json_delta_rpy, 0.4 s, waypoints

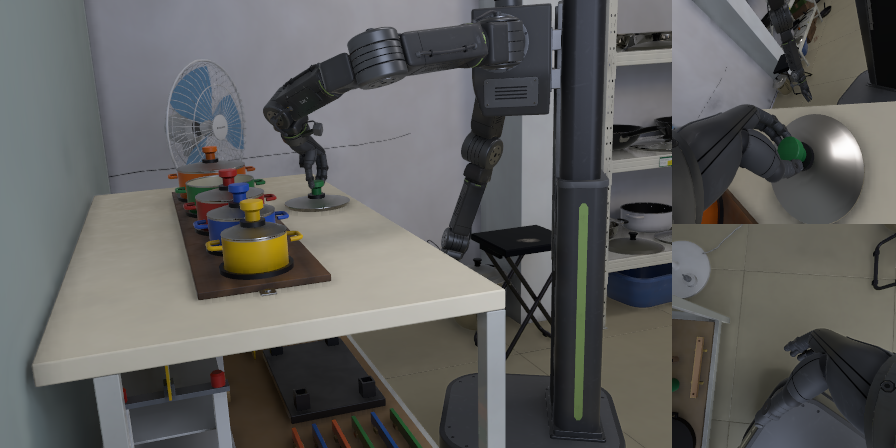R 276 -276 441, 27 72 -63, 10 -68 -73, 81, tips 13 -10 103, 18 89 104, 3 90 105, -11 90 102, -24 88 86. L 481 196 905, 1 1 -100, 23 97 1, 28, tips 15 -18 104, 19 -60 105, 5 -58 104, -8 -36 47, -18 -35 43. Base. Camera 54 1670 1177, 25 -94 -24, -97 -24 -6

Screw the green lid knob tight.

{"right": {"position": {"x": -0.2, "y": -0.1, "z": 0.1}, "index": {"index_x": 0.0, "index_y": -0.1, "index_z": 0.0}, "ring": {"ring_x": 0.0, "ring_y": -0.1, "ring_z": 0.0}}, "left": {"position": {"x": -2.3, "y": 0.2, "z": 1.8}, "rotation": {"roll": -0.3, "pitch": 0.3, "yaw": -16.7}, "grip": 0.36, "thumb": {"thumb_x": -0.5, "thumb_y": 1.0, "thumb_z": 0.0}, "index": {"index_x": 0.1, "index_y": -1.5, "index_z": 0.1}, "middle": {"middle_x": -0.1, "middle_y": -0.6, "middle_z": 0.0}, "ring": {"ring_x": -0.1, "ring_y": -0.2, "ring_z": -0.2}, "little": {"little_x": 0.3, "little_y": 0.0, "little_z": 0.0}}, "base": {"forward": 0.0, "left": 0.1, "turn_left": 0.0}}
